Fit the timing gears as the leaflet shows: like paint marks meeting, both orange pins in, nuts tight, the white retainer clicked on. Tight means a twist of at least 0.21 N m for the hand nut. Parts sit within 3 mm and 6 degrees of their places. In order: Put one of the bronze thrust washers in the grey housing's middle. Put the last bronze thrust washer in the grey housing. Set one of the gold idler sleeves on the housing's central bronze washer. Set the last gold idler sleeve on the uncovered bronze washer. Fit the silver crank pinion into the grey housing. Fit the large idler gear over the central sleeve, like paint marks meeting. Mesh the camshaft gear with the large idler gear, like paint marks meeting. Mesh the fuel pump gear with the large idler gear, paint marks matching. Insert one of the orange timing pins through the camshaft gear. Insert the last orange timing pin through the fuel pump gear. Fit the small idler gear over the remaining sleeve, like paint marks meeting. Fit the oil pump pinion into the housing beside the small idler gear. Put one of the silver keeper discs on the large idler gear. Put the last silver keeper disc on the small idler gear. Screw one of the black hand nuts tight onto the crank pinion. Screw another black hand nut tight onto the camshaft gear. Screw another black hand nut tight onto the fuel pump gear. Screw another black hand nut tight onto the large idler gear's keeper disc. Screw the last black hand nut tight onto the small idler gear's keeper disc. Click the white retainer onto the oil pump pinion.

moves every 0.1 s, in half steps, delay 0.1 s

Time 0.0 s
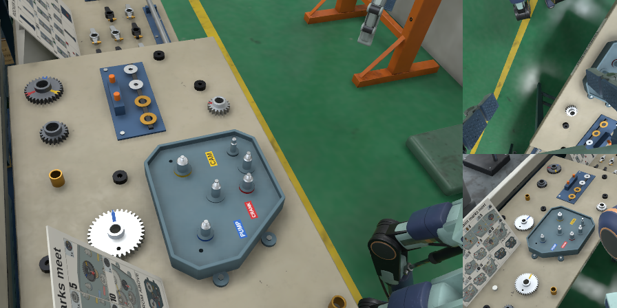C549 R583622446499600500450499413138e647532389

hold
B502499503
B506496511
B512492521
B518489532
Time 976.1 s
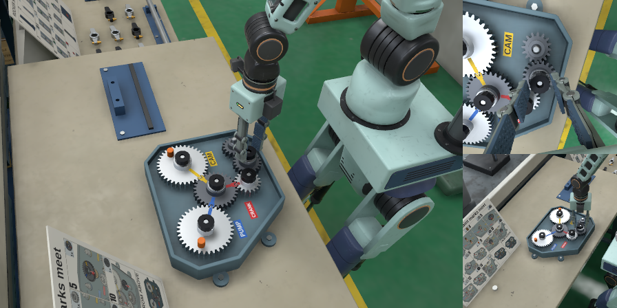C549 R524679410500600500572500570035e570535417

hold
hold
hold
hold
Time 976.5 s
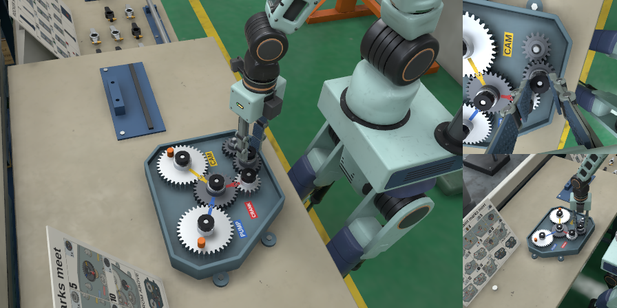C549 R524679410500600500572500570031e570535417

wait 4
R500500500500500500514
R500500500500500500509
hold
hold
hold
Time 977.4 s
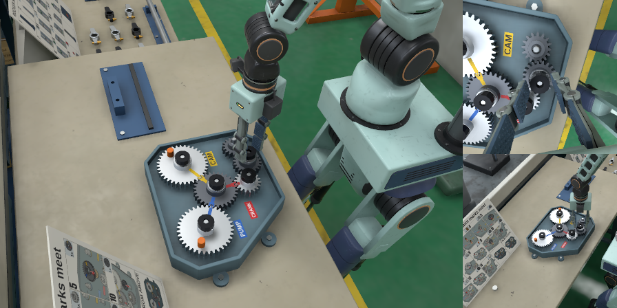C549 R524679410500600500572500570040e570535417

hold
hold
hold
R500500500500500500478
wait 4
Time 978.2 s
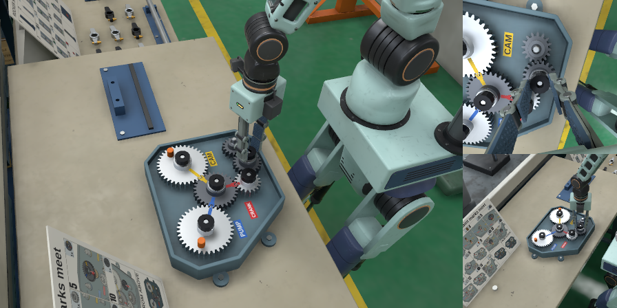C549 R524679410500600500572500570032e570535417

hold
hold
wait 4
R500500500500500500514
R500500500500500500509
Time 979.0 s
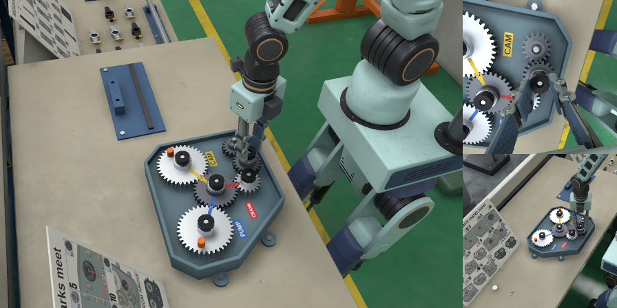C549 R524679410500600500572500570031e570535417

hold
hold
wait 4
R500500500500500500478
hold
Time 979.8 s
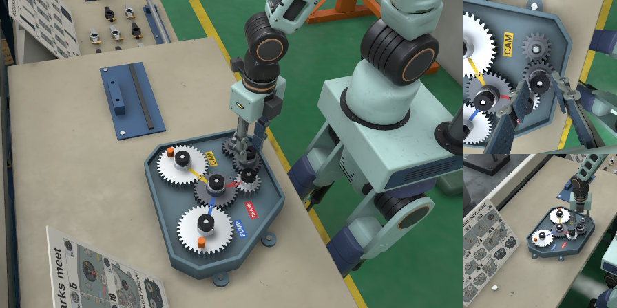C549 R524679410500600500572500570040e570535417

hold
hold
hold
hold
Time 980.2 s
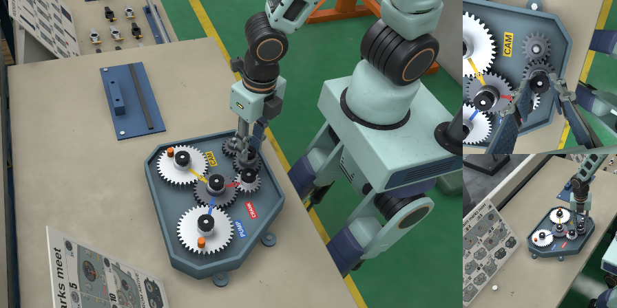C549 R524679410500600500572500570032e570535417

hold
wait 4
R500500500500500500514
R500500500500500500509
hold
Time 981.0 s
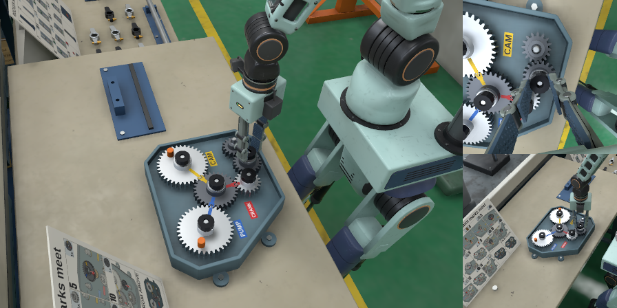C549 R524679410500600500572500570034e570535417

hold
hold
hold
hold
hold
R500500500500500500478
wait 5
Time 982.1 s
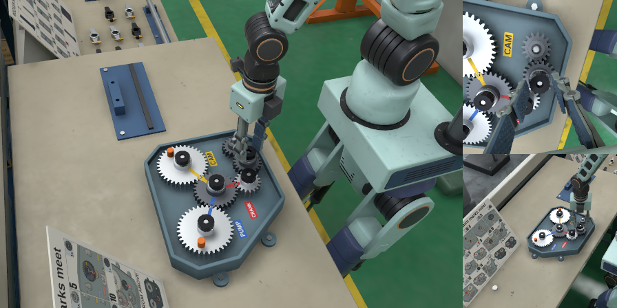C549 R524679410500600500572500570037e570535417

hold
hold
hold
hold
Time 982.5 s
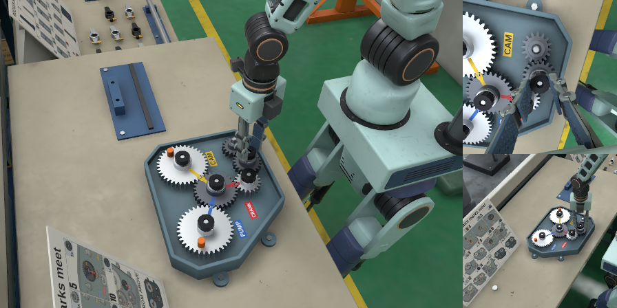C549 R524679410500600500572500570031e570535417

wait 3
R500500500500500500514
R500500500500500500509
hold
hold
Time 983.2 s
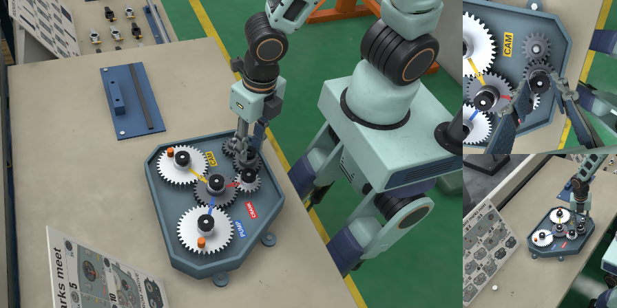C549 R524679410500600500572500570041e570535417

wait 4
R500500500500500500478
hold
hold
hold
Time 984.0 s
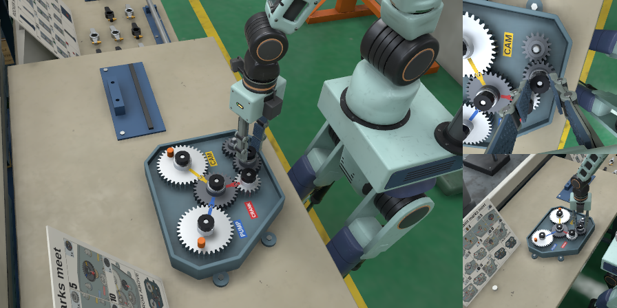C549 R524679410500600500572500570032e570535417

hold
hold
hold
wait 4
R500500500500500500514
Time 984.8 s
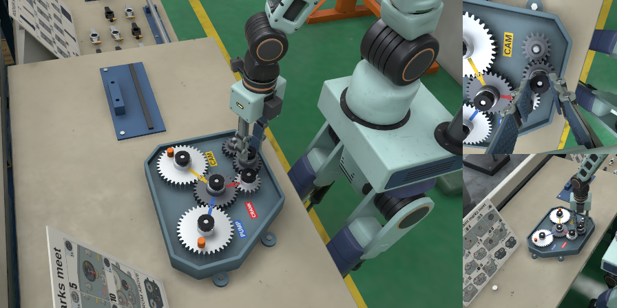C549 R524679410500600500572500570031e570535417

R500500500500500500509
hold
hold
hold
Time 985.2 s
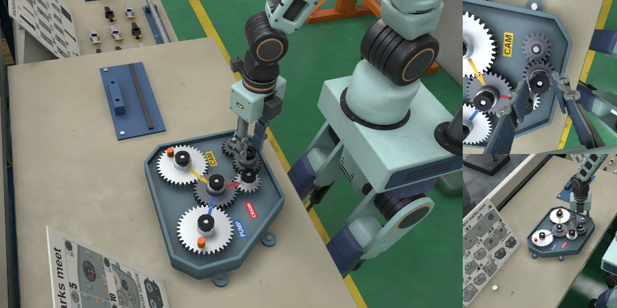C549 R524679410500600500572500570040e570535417

hold
hold
hold
R500500500500500500478
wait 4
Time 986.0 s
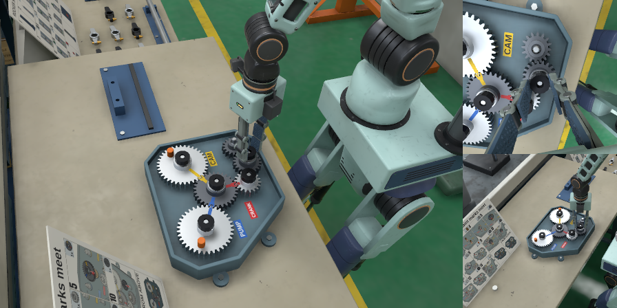C549 R524679410500600500572500570032e570535417

hold
hold
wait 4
R500500500500500500515
R500500500500500500509
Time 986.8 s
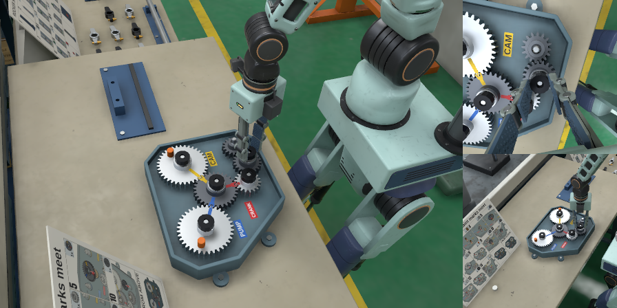C549 R524679410500600500572500570031e570535417

hold
hold
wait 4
R500500500500500500478
hold
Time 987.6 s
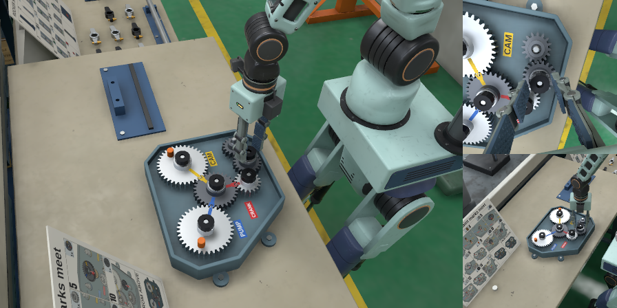C549 R524679410500600500572500570040e570535417

hold
hold
hold
hold
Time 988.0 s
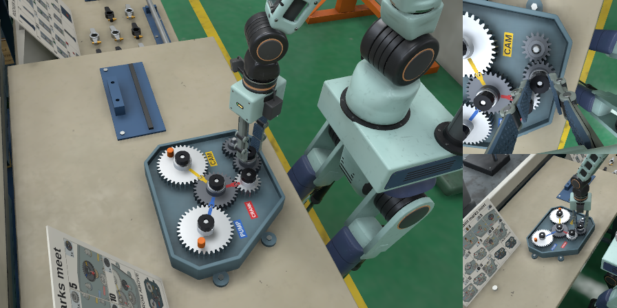C549 R524679410500600500572500570032e570535417

hold
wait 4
R500500500500500500515
R500500500500500500509
hold
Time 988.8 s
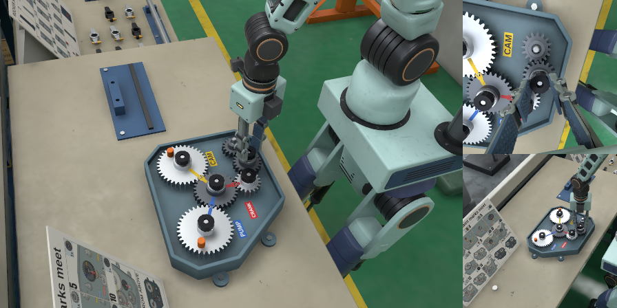C549 R524679410500600500572500570035e570535417

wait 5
R500500500500500500478
hold
hold
hold
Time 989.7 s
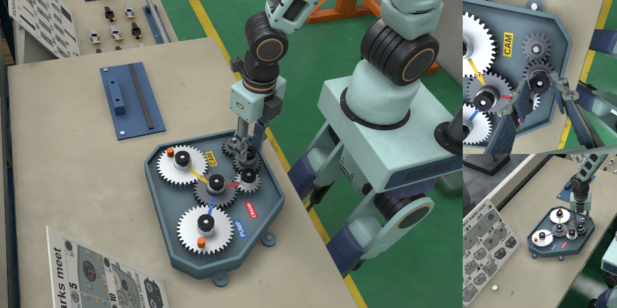C549 R524679410500600500572500570033e570535417

hold
hold
hold
hold
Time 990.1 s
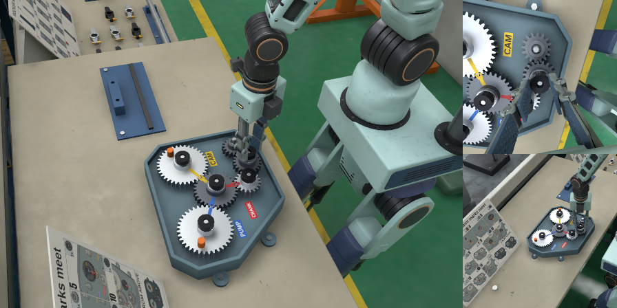C549 R524679410500600500572500570031e570535417

hold
hold
hold
R500500500500500500514
R500500500500500500509
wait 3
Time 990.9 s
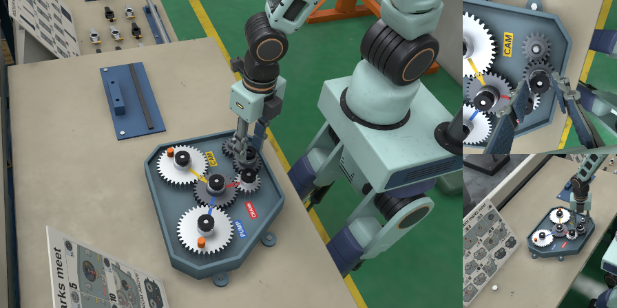C549 R524679410500600500572500570040e570535417

hold
hold
hold
R500500500500500500478
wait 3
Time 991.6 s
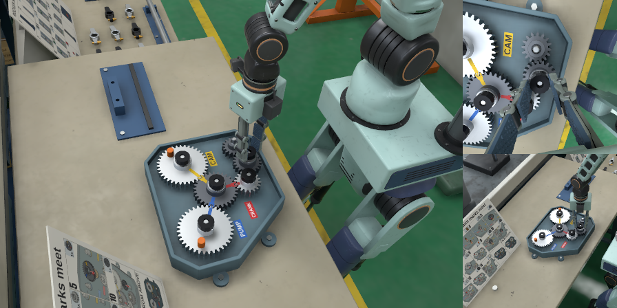C549 R524679410500600500572500570032e570535417

hold
hold
hold
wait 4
R500500500500500500514
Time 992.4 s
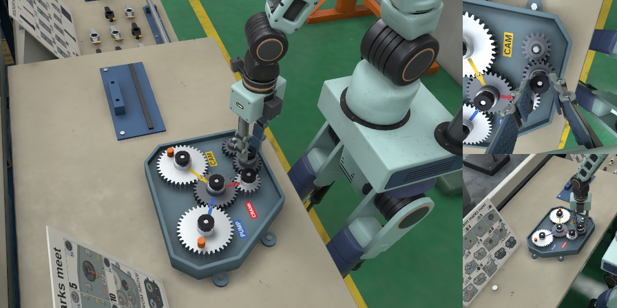C549 R524679410500600500572500570031e570535417

R500500500500500500509
hold
hold
hold
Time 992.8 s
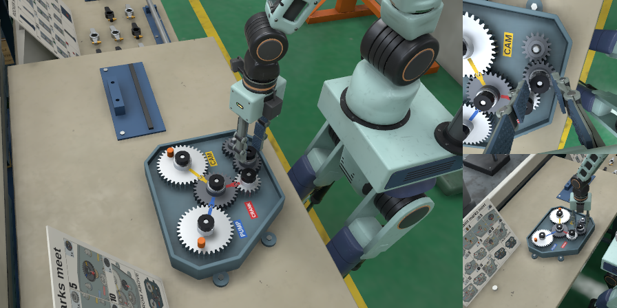C549 R524679410500600500572500570040e570535417

hold
hold
hold
R500500500500500500478
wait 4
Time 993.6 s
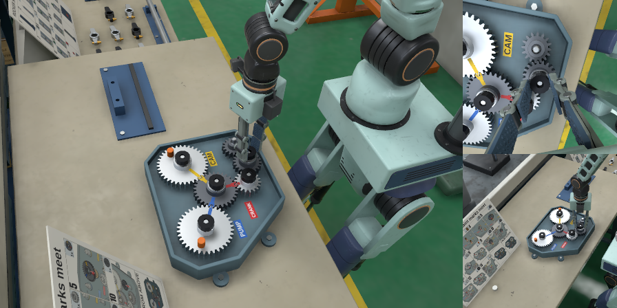C549 R524679410500600500572500570032e570535417

hold
hold
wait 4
R500500500500500500514
R500500500500500500509
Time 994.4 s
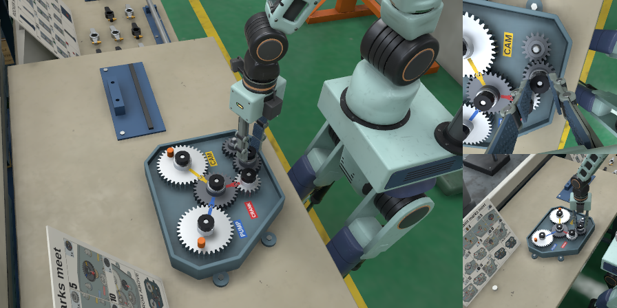C549 R524679410500600500572500570031e570535417

hold
hold
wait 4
R500500500500500500478
hold
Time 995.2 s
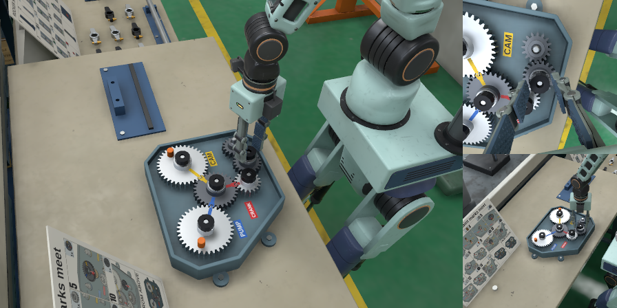C549 R524679410500600500572500570040e570535417

hold
hold
hold
hold
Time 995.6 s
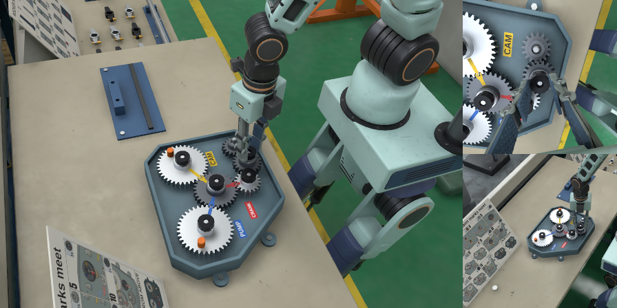C549 R524679410500600500572500570032e570535417

hold
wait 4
R500500500500500500514
R500500500500500500509
hold
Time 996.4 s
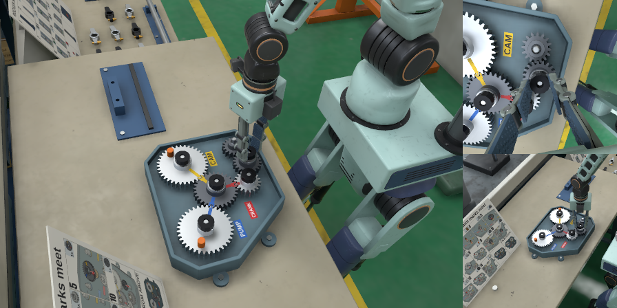C549 R524679410500600500572500570033e570535417

hold
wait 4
R500500500500500500478
hold
hold
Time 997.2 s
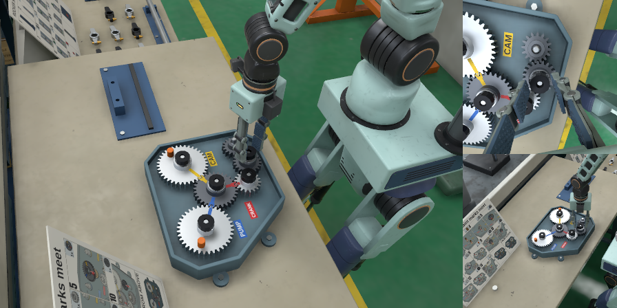C549 R524679410500600500572500570037e570535417

hold
hold
hold
hold
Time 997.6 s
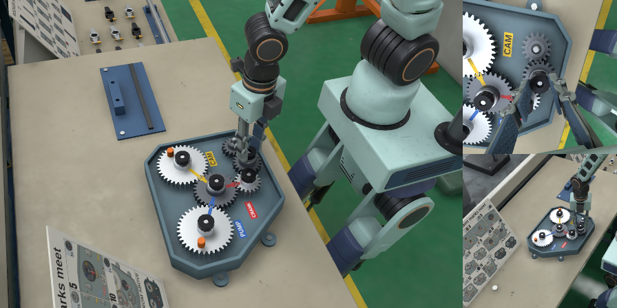C549 R524679410500600500572500570031e570535417

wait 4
R500500500500500500515
R500500500500500500509
hold
hold
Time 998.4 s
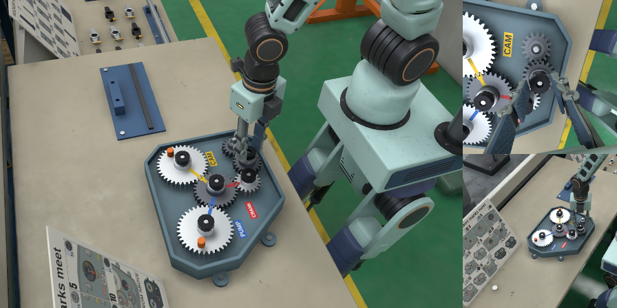C549 R524679410500600500572500570042e570535417

hold
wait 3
R500500500500500500478
hold
hold
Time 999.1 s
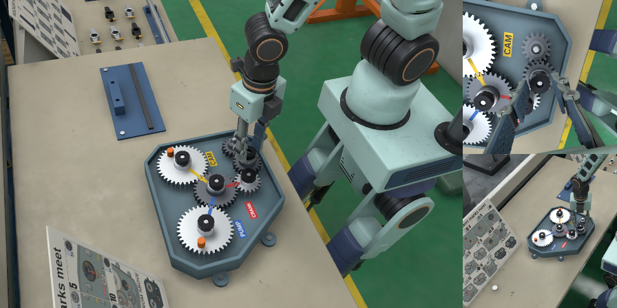C549 R524679410500600500572500570036e570535417

hold
hold
hold
hold
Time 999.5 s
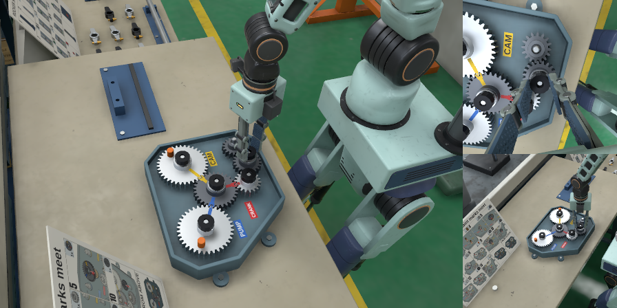C549 R524679410500600500572500570031e570535417

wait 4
R500500500500500500515
R500500500500500500509
hold
hold
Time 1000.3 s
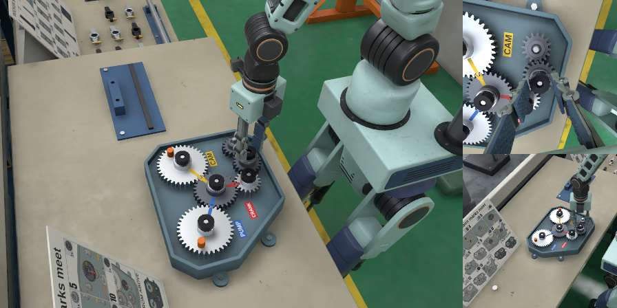C549 R524679410500600500572500570041e569535417

hold
hold
hold
hold
R500500500500500500478
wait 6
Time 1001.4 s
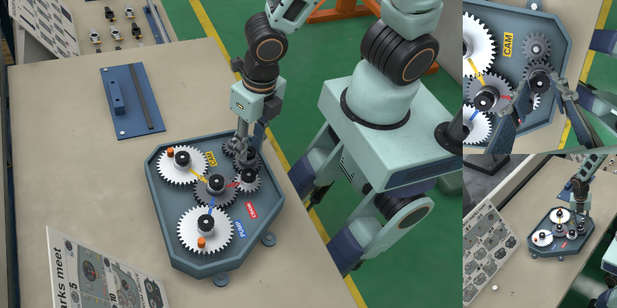C549 R524679410500600500572500570033e569535417

hold
hold
hold
hold
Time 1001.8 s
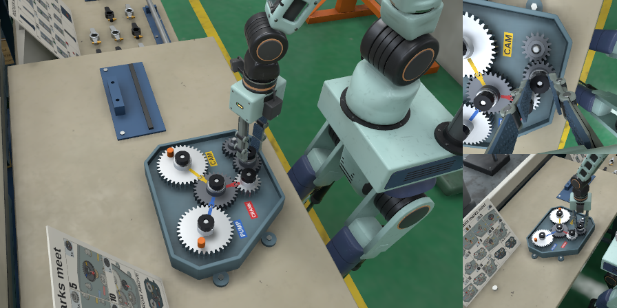C549 R524679410500600500572500570031e569535417

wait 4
R500500500500500500515
R500500500500500500509
hold
hold
